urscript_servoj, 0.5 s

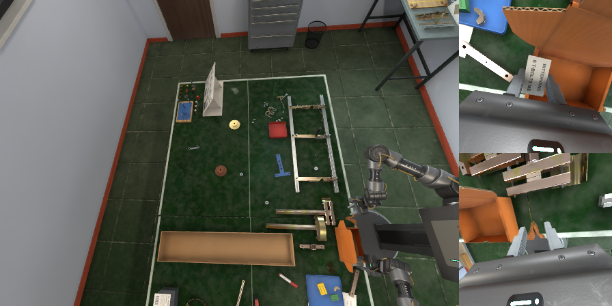R joints 92 38 -117 131 -54 -26 -6, 421 -186 122, 21 23 -95, 3 -97 -23, 36. L joints 94 12 -121 126 -71 -35 22, 445 131 110, 37 -1 -93, -2 -100 0, 42. Torso joints 756. Base. Camera 1119 -72 1584, 9 -37 -93, -99 0 -10
servoj([1.6131, 0.6619, -2.0366, 2.2828, -0.9455, -0.4542, -0.1045]) # right
rq_move(171) # right
servoj([1.6371, 0.2061, -2.1180, 2.1979, -1.2319, -0.6082, 0.3806]) # left
rq_move(158) # left
set_torso([0.756])
set_base([0.000, 0.000, 0.0000])

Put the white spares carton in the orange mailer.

servoj([1.6077, 0.6655, -2.0377, 2.2823, -0.9413, -0.4595, -0.1112]) # right
servoj([1.4525, 0.0886, -2.1486, 1.9697, -1.1731, -0.6988, 0.2790]) # left
rq_move(165) # left
set_torso([0.758])
